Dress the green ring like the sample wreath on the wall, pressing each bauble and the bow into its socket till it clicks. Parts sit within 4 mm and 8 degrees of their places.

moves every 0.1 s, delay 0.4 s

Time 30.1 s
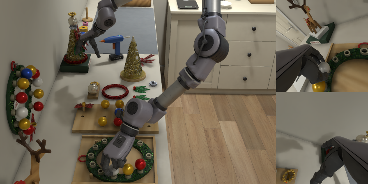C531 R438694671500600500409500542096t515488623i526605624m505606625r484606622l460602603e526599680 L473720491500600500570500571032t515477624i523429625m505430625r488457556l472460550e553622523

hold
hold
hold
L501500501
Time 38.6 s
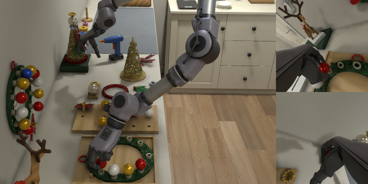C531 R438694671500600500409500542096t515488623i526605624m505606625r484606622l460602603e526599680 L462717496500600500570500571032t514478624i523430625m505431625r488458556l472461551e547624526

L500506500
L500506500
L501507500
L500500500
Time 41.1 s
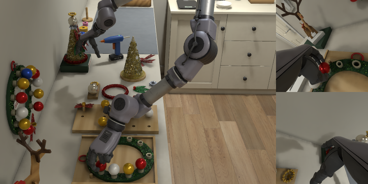C531 R438695671500600500409500542096t515488623i526605624m505606625r484606622l460602603e526599680 L462716497500600500570500571036t514479624i523427626m505428626r488458556l473461551e548622524

L496503555500514500500m500499500r500501505l500500504
L496503555500514500500r500500503l500500503
L496503555500513500500r500500502
L496503555501514500500
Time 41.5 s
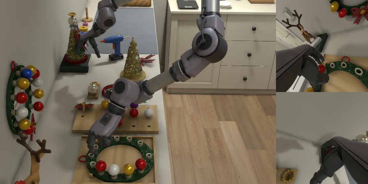C531 R438695671500600500409500542096t515488623i526605624m505606625r484606622l460602603e526599680 L462709513500600500577500564048t515484624i523422625m505422625r489460561l473462556e554623524

L496503556501514500500r500500501
L497502554500513500500
L497503552500512500500
L497503548501511500500
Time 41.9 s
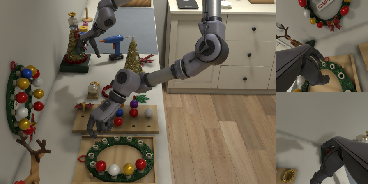C531 R438695671500600500409500542096t515488623i526605624m505606625r484606622l460602603e526599680 L461710536500600499588501548049t515485624i523421626m505421625r489460565l473462559e558631535

L497502537501507499500
L498501525
L499501513500501500500
L500501504
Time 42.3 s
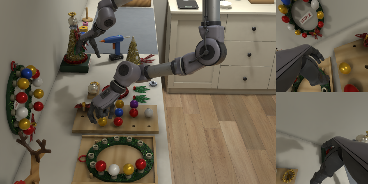C531 R438695671500600500409500542096t515488623i526605624m505606625r484606622l460602603e526599680 L461711559500600500595501530049t515485624i523421626m505421625r489460566l473462559e560638550

hold
hold
L500507499
L500514499
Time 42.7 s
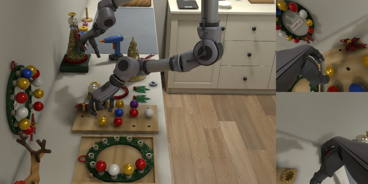C531 R438695671500600500409500542096t515488623i526605624m505606625r484606622l460602603e526599680 L460712568500600500597500526049t515485624i523421626m505421625r489460566l473462559e560640555

L500520500
L500523500t500498500i500502500m500501500
L500519499t500495500i499505500m500505500
L500514499t500491500i499509500m500508500
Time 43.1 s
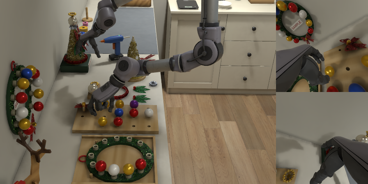C531 R438695671500600500409500542096t515488623i526605624m505606625r484606622l460602603e526599680 L460714568500600500597500526049t515485624i523421626m505421625r489460566l473462559e559641556

L500507500t500489500i499511499m500510500
Lt500497500i499506499m500505500
Lt500503500i500501500
Lt501492498i500505499m500502499r500500499l500500499
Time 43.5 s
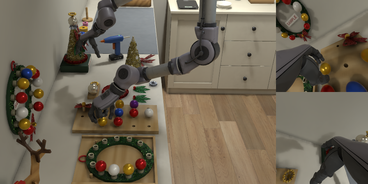C531 R438695671500600500409500542096t515488623i526605624m505606625r484606622l460602603e526599680 L460722568500600500597500526043t515482624i523424626m505424625r489460566l473462559e557641559

L500499500t502481496i499508499m500506498r500500497l500500497
L500496500t502474493i499512497m500510496
L500486500i499513497r500500497
L500476498i499515496m500511496r500500497l500500498
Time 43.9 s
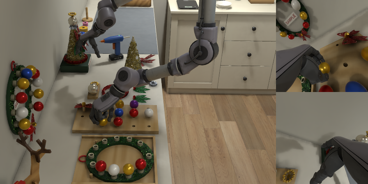C531 R438694671500600500409500542096t515488623i526605624m505606625r484606622l460602603e526599680 L460723568500600500597500526036t515481624i523429625m505430625r489460566l473462559e557642560

L499465489500498500500l500500498
L498460477500496500500r500500497l500500498
L497467462500494500500t503476494r500499497l500500498
L497480451500492500500
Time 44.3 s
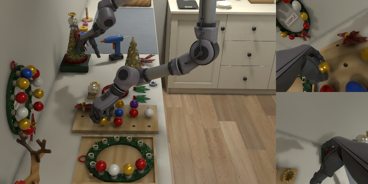C531 R438695671500600500409500542096t515488623i526605624m505606625r484606622l460602603e526599680 L460719568500600500597500526032t514477624i523429626m505430625r489460563l473462557e558641557

L497492444500490500500r500499497l500499498
L497498444500490500500
L497500443500490500500
L497500442500490500500r500499499l500499499
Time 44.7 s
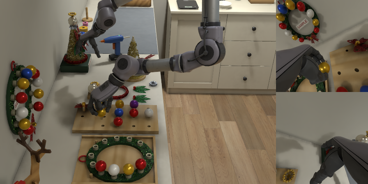C531 R438694671500600500409500542096t515488623i526605624m505606625r484606622l460602603e526599680 L459705556500600500595500532032t514477624i523429625m505431625r488459559l473462554e558634541

L497501443499489500500
L497503446499490500500
L498514450500493500500
L498523459500496500500
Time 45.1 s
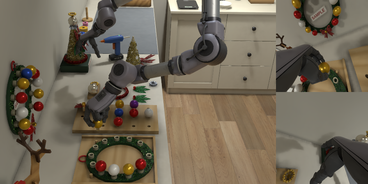C531 R438695671500600500409500542096t515488623i526605624m505606625r484606622l460602603e526599680 L457704532500600501589500546032t514477624i523429625m505431625r488459556l473461552e553624526

L499527476
L499523492499499500500
L500515500
L500505501
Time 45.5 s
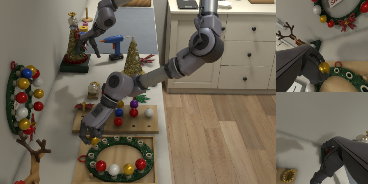C531 R438695671500600500409500542096t515488623i526605624m505606625r484606622l460602603e526599680 L455708510500600501583500556032t514477624i523429625m505431625r488458556l472461552e547622524

hold
hold
hold
L500502501
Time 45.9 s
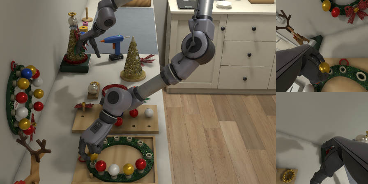C531 R438695671500600500409500542096t515488623i526605624m505606625r484606622l460602603e526599680 L454716506500600500582500558032t514477624i523429625m505431625r488458556l472461552e544626529

L499503501t504476493r500499500l500499499
L499504501
L499505500
L500506500
L500506500
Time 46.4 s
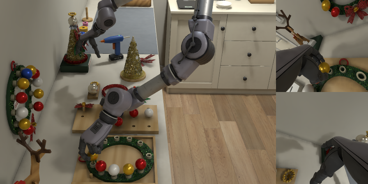C531 R438695671500600500409500542096t515488623i526605624m505606625r484606622l460602603e526599680 L454717506500600500582500558032t514477624i523429625m505431625r488458556l472460552e544626530

L500506500
L500506500
L500505500
L500506500
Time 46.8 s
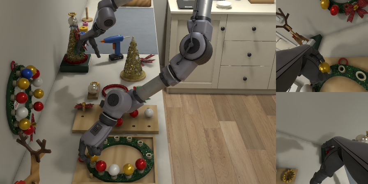C531 R438695671500600500409500542096t515488623i526605624m505606625r484606622l460602603e526599680 L454719506500600500582500558032t515477624i523429625m505431625r488457556l472460551e543628532

L501508501
L501500501
hold
Lt502476494m500510497
